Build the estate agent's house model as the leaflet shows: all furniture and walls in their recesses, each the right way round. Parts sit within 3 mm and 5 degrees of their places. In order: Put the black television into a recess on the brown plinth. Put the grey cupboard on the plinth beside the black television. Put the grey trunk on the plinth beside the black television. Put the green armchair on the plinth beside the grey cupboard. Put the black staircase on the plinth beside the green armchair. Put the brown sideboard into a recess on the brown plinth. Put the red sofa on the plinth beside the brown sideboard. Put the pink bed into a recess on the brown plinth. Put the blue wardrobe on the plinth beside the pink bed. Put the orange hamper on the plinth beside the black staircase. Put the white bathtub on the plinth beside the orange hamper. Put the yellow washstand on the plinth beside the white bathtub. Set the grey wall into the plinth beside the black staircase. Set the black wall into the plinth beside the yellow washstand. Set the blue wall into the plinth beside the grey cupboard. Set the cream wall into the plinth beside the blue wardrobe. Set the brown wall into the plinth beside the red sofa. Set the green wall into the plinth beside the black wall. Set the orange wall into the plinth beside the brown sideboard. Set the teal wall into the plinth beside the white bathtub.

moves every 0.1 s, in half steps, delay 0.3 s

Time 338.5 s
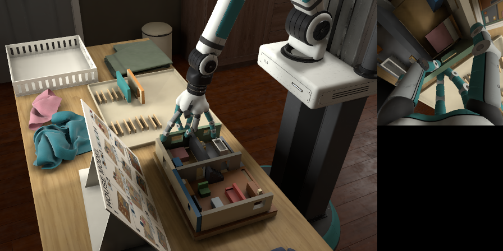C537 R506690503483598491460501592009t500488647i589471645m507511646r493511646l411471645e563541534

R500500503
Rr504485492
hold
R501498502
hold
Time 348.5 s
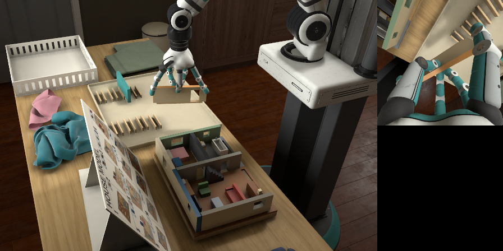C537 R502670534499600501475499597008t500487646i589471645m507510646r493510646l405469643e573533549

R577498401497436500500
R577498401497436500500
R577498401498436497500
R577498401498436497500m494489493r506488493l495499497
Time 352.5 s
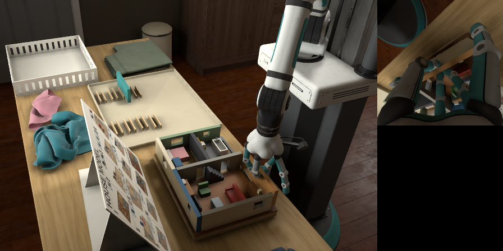C537 R560690457501600501408501461008t500487646i589471645m507510646r493509646l401468640e583543510

R499496496508500501500
R500500497
R501502502503500500500
R500502503
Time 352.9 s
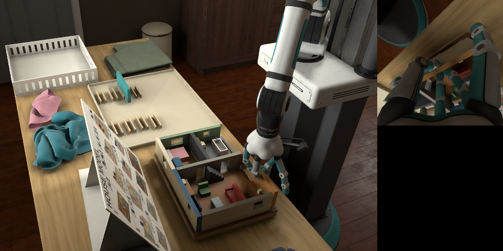C537 R560690457501600504408502461008t500487646i589471645m507510646r493509646l401468640e583544509

R501502502
R501502502498500501500
R503502500497500500500
R501502502496500498500t500515490m496489493
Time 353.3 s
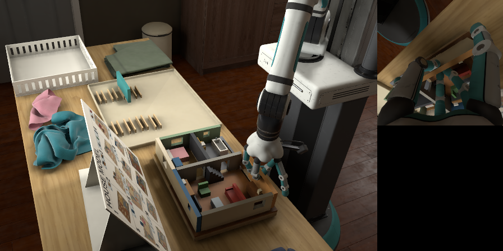C537 R560691457501600505408503461008t500487646i589471645m507510646r493509646l401468640e583545508

R498502504493500498500
R498502507
R499502506497500500500
hold
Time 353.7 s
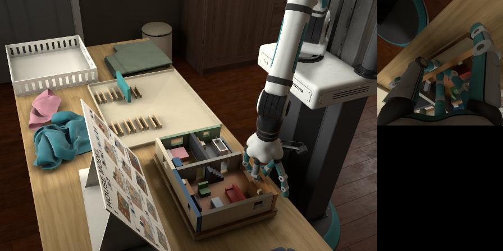C537 R560692456502600502408502461008t500487646i589471645m507509646r493509646l401468640e582545508

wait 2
R501500504t500508496m498494498r502494497
Rt500500499m499500500r500499500
Rt500499500m500501500r500501500
Rr499501500
R501498502t500500499m501501499
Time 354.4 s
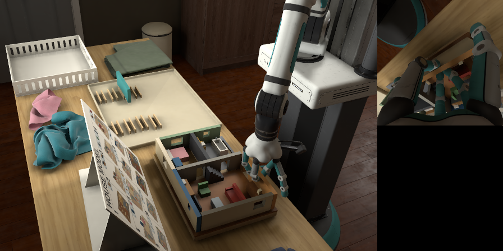C537 R560692457502600501408502461009t500486646i589471645m507510646r493509646l401468640e582545509

R501494502t500499500r499501500
R501492502t500496500m503503500r497503500
R500490503t500496500
R498484504t500498500i504499498m502503500r498503500l498499498
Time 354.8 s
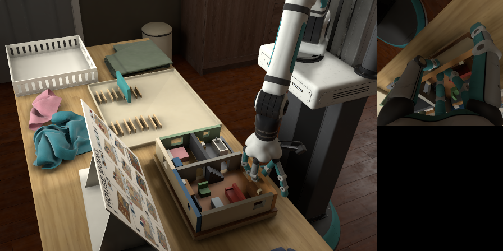C537 R560692457502600501408502461013t500484646i589471645m508511646r492511646l401468640e582545509

R496476508i512496493m502502500r498503500l494498495
R488468520t500500501i516495490m501502501l492497493
R472466535t500499501i515495490
R453478557i512496491m501501501l493498495
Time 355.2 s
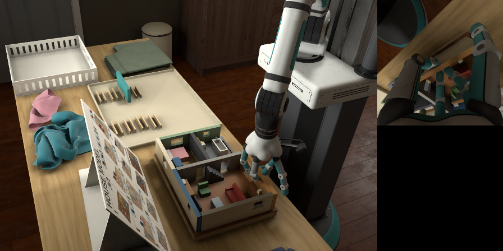C537 R559690457502600501408502461020t500481646i591471644m510514646r490514646l401468640e583543511

R438492577l488496490
R427498588i505498496l490497491
R419500594i503499497l493498494
R417500598498498501500r500500501l496499496
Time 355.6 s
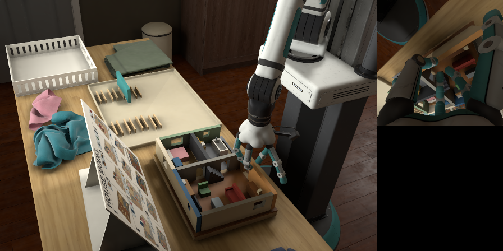C537 R551685466502600500408502461023t500480647i609465633m511516647r489516646l396466637e580539519

R418498600
R420498599i503499497
R417498598502500503500i504498496l497499497
R416500597
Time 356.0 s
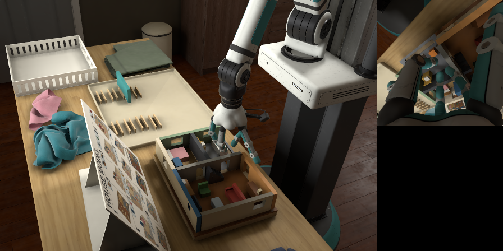C537 R534685487503600499408502460023t500480647i610465632m512516647r488516647l389464631e573538529

R417500598
R417500598501498502500i503499497
R417498598
R417498598
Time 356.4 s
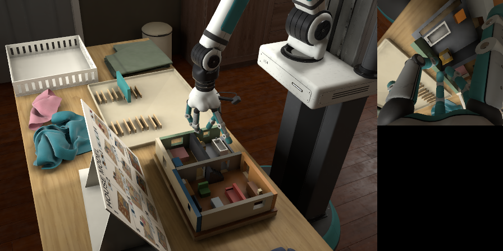C537 R515685508502600499408501460023t500480647i611464631m512516647r488516647l389464631e565539537

R417498598
R415500599
R415500599
R416498597502498503500
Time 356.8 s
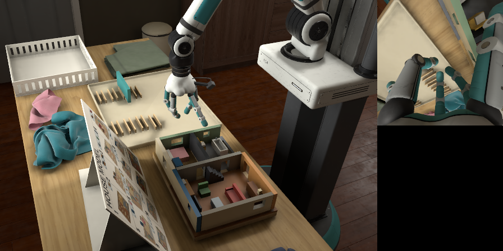C537 R497685529502600499409501459023t500480647i612463630m512516647r488516647l389464631e556542546

R416498597
R418498597
R418500597
R417498595
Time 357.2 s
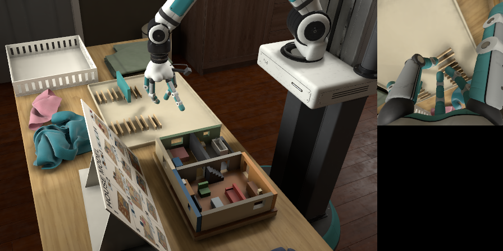C537 R478685550501600500409501458023t500480647i612463630m512516647r488516647l389464631e546549555

R417498595
R420498593500498503500
R428500587
R442500571
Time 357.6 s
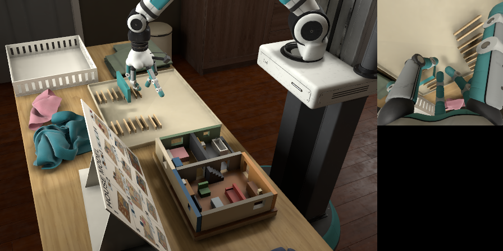C537 R459685571501600500409501458023t500480647i612463630m512516647r488516647l389464631e537559565

R457500552
R475502530
R488506514
hold
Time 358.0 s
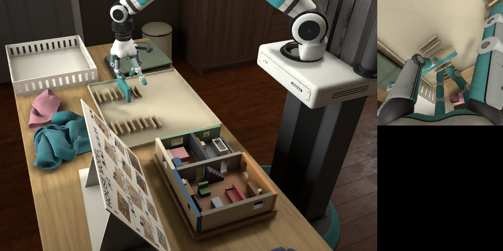C537 R444685589500600499410500457023t500480647i612463630m512516647r488516647l389464631e529571572

hold
hold
hold
hold
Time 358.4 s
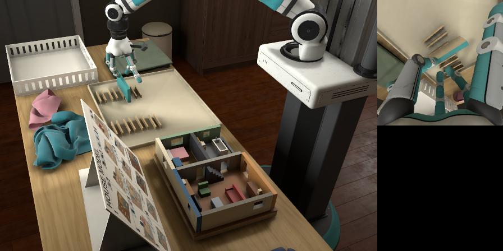C537 R442686592500600499410500457023t500480647i612463630m512516647r488516647l389464631e528573573

R503498498
hold
hold
hold
R503502500
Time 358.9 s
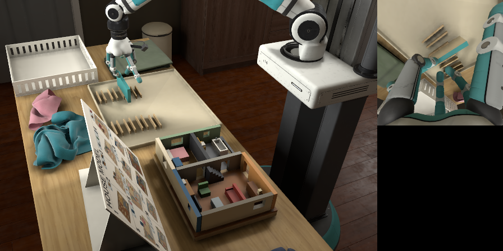C537 R442686591500600500410500457023t500480647i612463630m512516647r488516647l389464631e529573573

R503508500
R504518499
R504528499
R503534500
R501532502
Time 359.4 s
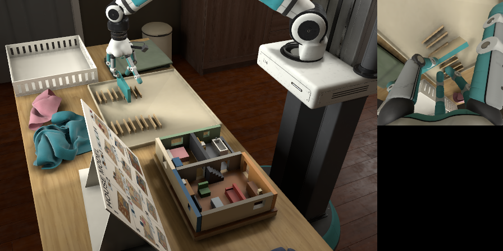C537 R442688591500600500410500457023t500480647i612463630m512516647r488516647l389464631e528574573

R503522500
R503510498
R502502499
hold
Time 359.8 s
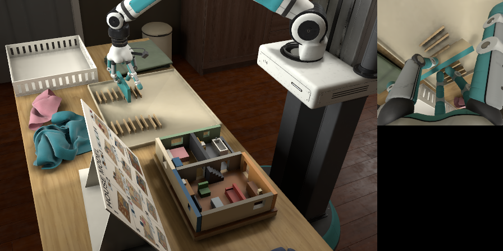C537 R442696592500600500410500457023t500480647i612463630m512516647r488516647l389464631e526577574

R503498500
hold
Rt500502500i501500499m499499500r502498500l499499499
Rt500505500m497496500r503495500
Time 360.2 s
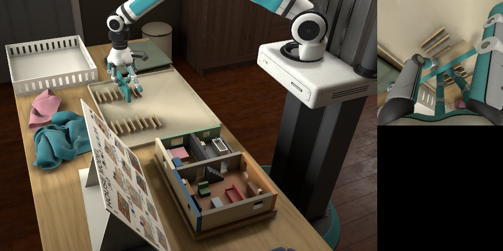C537 R442696591500600500410500457023t500480647i612463630m512516647r488516647l389464631e526578574

Rt500505500r504495500
Rt500505500m497496500r504495500l499500499
Rt500505500m496496500r504495499
Rt500501500m496496500r501498499
Rt500502499m499498499r502497498
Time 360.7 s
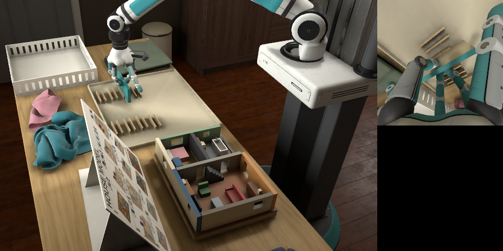C537 R442696591500600500410500457014t500485647i610464631m509512647r492512648l388463630e526578574

Rt500508495i501500499m497494496r505493495l500500499
Rt500515491i498501502m494491493r508489493l502501502
Rt500518489i495502504m492488491r509486491l505502504
R502496499i494502505r508487491l506502505
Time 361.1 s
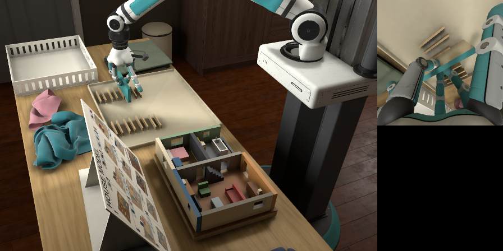C537 R442696591500600500410500457010t500486647i610464632m507511647r493510647l390464631e526578574

R502488499i494502505l506502505
R503476500i494502505l506502505
R503452500m493489492l504501503
R506428498
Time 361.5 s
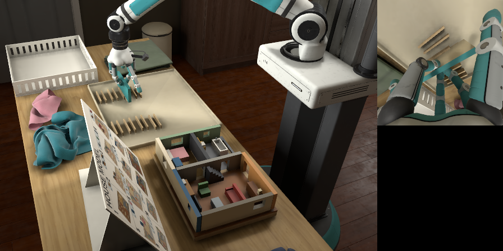C537 R442696591500600500410500457008t500487646i604466637m507510646r494510647l396466637e526577574

R513414490
R522414480
R542428462
R562448446
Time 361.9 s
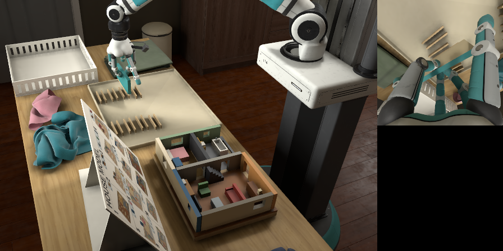C537 R443682591500600500410500457008t500487646i600468640m507510646r494510647l400467640e531569572

R580472430500502500500
R591488421
R594496419r506487492
R594498419
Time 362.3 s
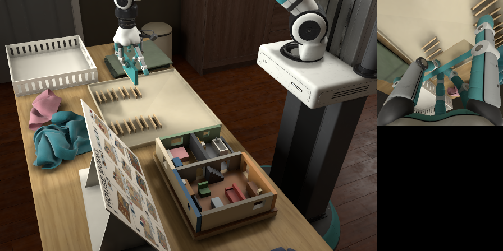C537 R455671580499600500409499458008t500487646i600468640m507510646r494510647l400467640e542554567

R594500416499502498500
R594498416
R594498419
R594498419
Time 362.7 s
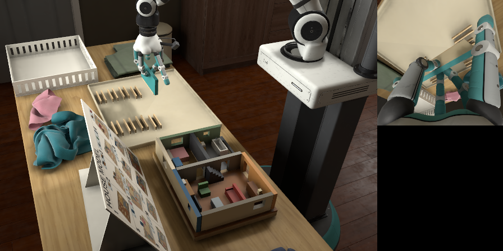C537 R476671561499600500409499459008t500487647i600468640m507510646r494509647l400467640e555542559

R595498418499502498500
R594498419
R594498419m494488492l501500500
R594498419
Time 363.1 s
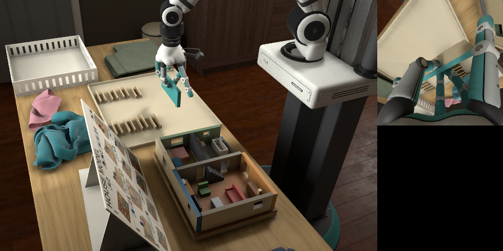C537 R497671543499600500409499460008t500487647i600468640m507510646r494509647l400467640e568535552

R594498419499502498500
R594498419l504502502
R591498418l506502503
R588498421
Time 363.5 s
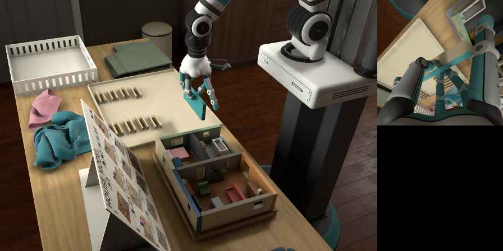C537 R518671525499600501408499461008t500487647i600468640m507509646r494509647l401468640e581531548

R580500430l506502503
R568502441
R546512459499502498500
R526526475
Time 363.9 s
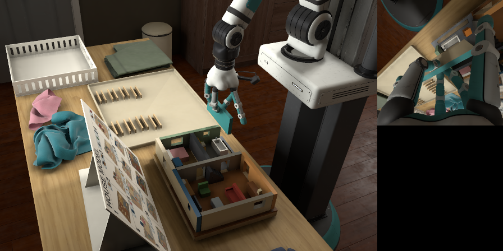C537 R537671508499600501408499461008t500487647i600468640m507509646r494509647l407470643e589529546

R510544490
R503558498m495488492r505486492l501501501
R500558500
R498548501
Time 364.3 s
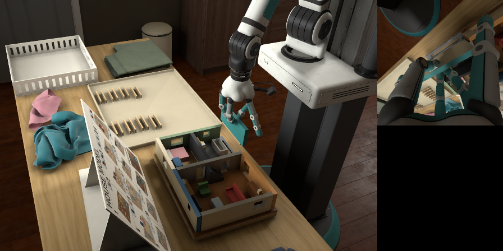C537 R544677502499600501408500462008t500487647i600468640m507509646r494509647l410471645e587530541

R500530503
R501514502
R501504502
hold
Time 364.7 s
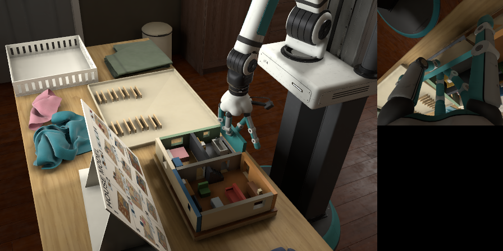C537 R544688501500600501408500462008t500487647i600468640m507509646r494509647l411471645e579534533

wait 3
R501498504
R499498506
hold
hold
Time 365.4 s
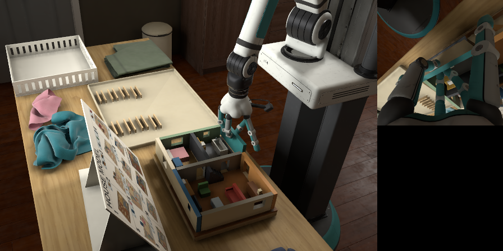C537 R544689501500600500408500462008t500487647i600468640m507509646r494509647l411471646e578535533

hold
R499500498
R498502494
R497504492502500499500
R497504492
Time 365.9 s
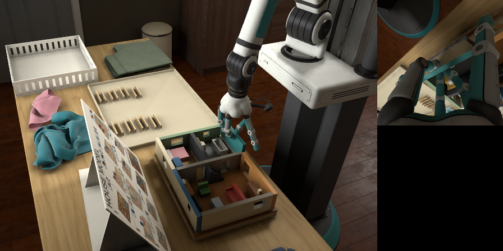C537 R544689501500600500408500462008t500487647i600468640m507509646r494509647l411471646e578535533

R498504494502498499500
R499502496
hold
hold
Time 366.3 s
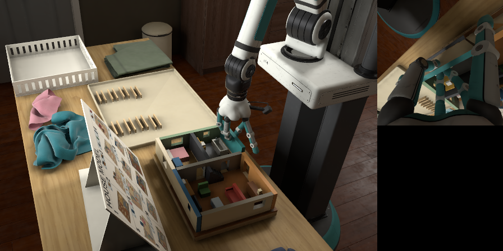C537 R543690499501600502408501461008t500487647i600468640m507509646r494509647l411471646e576536530

hold
R500500503
hold
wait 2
R498500504498502497500t499517489m496488493r504486492
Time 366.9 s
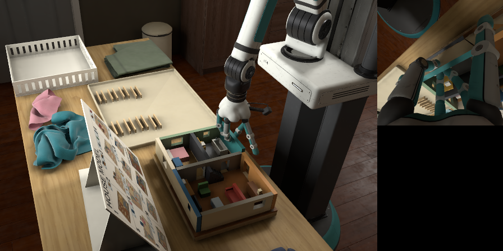C537 R543690499501600502408501461008t500487647i600468640m507509646r494509647l411471646e576537530

R497500505493502495500
R497500505493500495500
R498500504
R501504502
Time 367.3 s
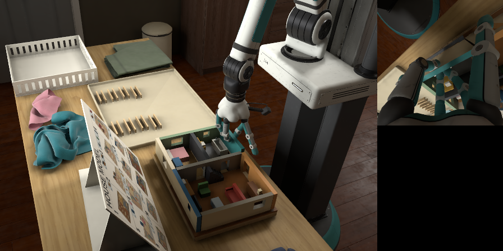C537 R542691499503600500408502462008t500487646i600468640m507509646r493509647l411471646e575537530

R501506502
R501506504
R499504506503500500500
R501506504507500502500
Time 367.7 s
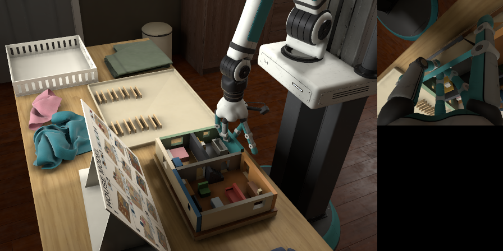C537 R542691499504600498408503461008t500487646i600468640m507509646r494509646l411471646e574537530

R501508502508500504500
R501510502505500503500
R502510503504500502500t499518489r502486493
hold
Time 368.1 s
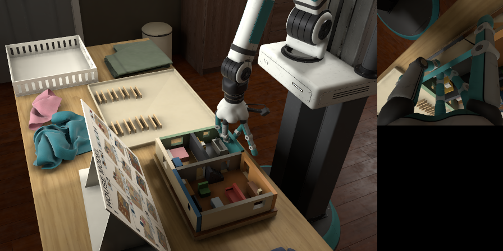C537 R542692499502600502408503462008t500487646i600468640m508509646r494509646l411471646e574538528

R499506506
hold
hold
R501500507
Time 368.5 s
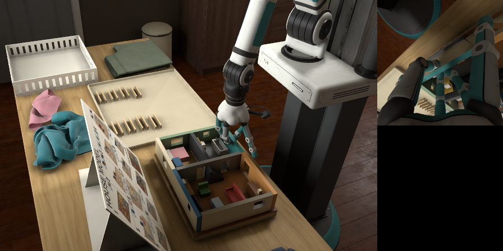C537 R543692498501600504408503462008t500487646i600468640m508509646r494509646l411471646e574538527

R501494507
R499490506
R501490504
hold
R501496502
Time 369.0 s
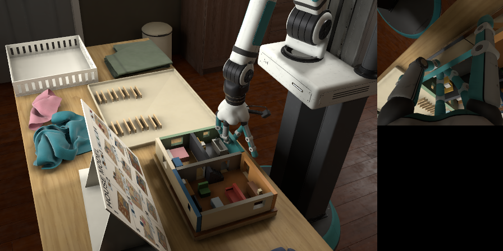C537 R542691499502600504408503462008t500487646i600468640m508509646r494509647l411471646e574537528

hold
hold
hold
R501500502
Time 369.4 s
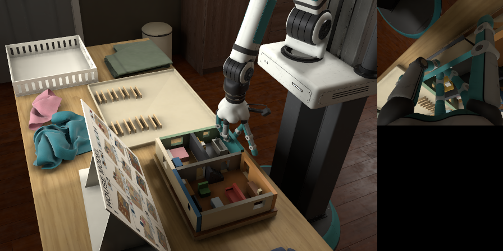C537 R542691499502600504408503462008t500487646i600468640m507509646r493509647l411471646e575537529

hold
hold
R500498503
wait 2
R502496503493500498500
R501494504486498495500
R499496506488498497500
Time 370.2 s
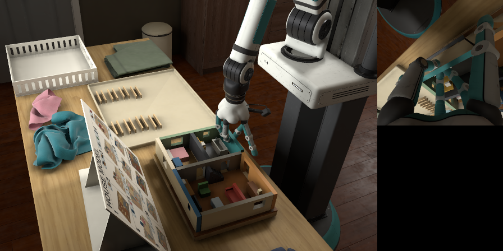C537 R542691499502600504408503462008t500487646i600468640m507509646r493509647l411471646e575537529

R500500503
R501504502
R501506502
R500504503501500502500
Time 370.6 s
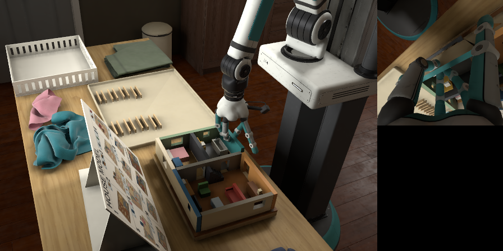C537 R542690499504600497408502461008t500487646i600468640m507509646r493509647l411471646e574537531

hold
R501500502504500502500
R504502499508500504500
R503504498507500502500
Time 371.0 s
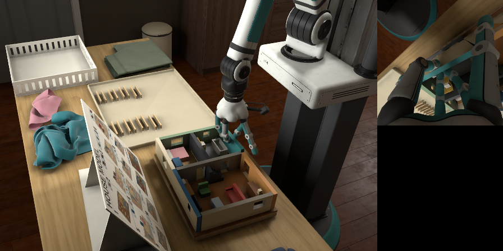C537 R542692499503600497408502461008t500487646i600468640m507509646r493509647l411471646e574537530

R502504499504500502500
R500502500
hold
hold
